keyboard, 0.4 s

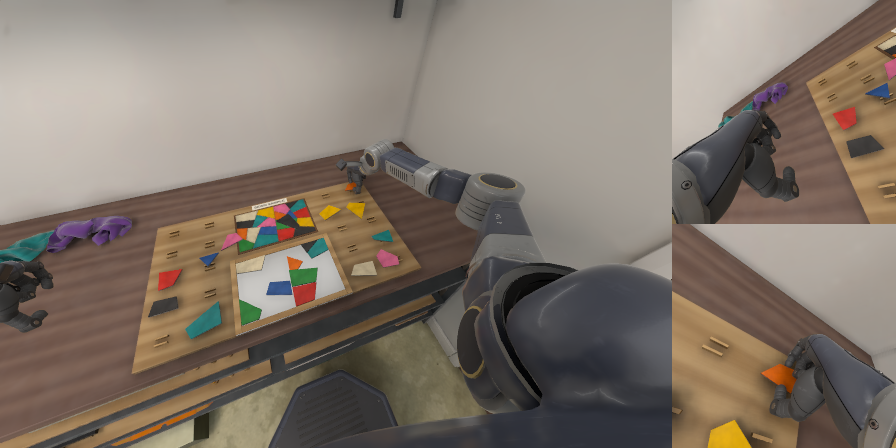R 64 556 657, -6 100 -2, -28 0 96, 17, tips 17 23 106, 17 68 107, 6 44 73, -10 40 65, -21 39 58. L -527 407 159, 0 100 0, 51 0 -86, 31, tips 16 -15 107, 16 -78 108, 6 -44 74, -10 -40 66, -21 -39 59. Base. Camera 1418, 0 76 65, 100 0 0

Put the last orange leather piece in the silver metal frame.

R> r17 x2 thumb 0 1 0 index 0 0 1 middle 0 0 1 ring 0 0 1
